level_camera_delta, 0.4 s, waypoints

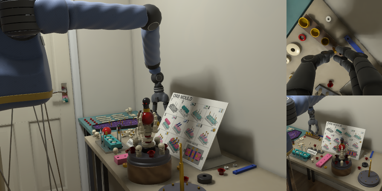R 95 436 1808, 8 100 0, 89 -7 -46, 0, tips 0 -11 176, 15 13 178, -15 7 176. Base. Camera 505, -1 15 99, 100 5 0

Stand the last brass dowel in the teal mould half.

R500488500500500500501t500504498i500495497m500501500 B500500500
